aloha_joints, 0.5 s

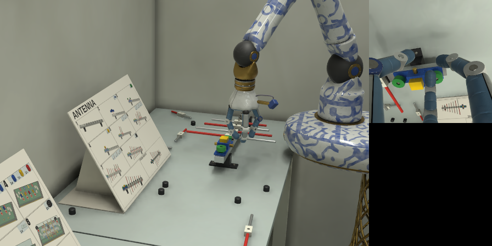R joints -36 20 9 121 -7 41 1, 335 255 127, 0 -3 -100, 66 75 -3, 30, tips 0 -34 147, 15 9 147, -15 9 146. Torso joints 593. Base. Camera 80 1830 713, 25 -91 -33, -96 -27 2
[-0.630, 0.352, 0.152, 2.112, -0.116, 0.711, 0.010, 0.21, 0.000, -0.034, 0.147, 0.015, 0.009, 0.147, -0.015, 0.009, 0.146, 0.593, 0.000, 0.000, 0.000]

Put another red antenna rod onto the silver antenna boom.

[-0.958, 0.596, 0.102, 1.755, -0.092, 0.810, 0.618, 0.21, 0.000, -0.034, 0.146, 0.015, 0.009, 0.147, -0.016, 0.009, 0.146, 0.593, 0.000, 0.000, 0.000]
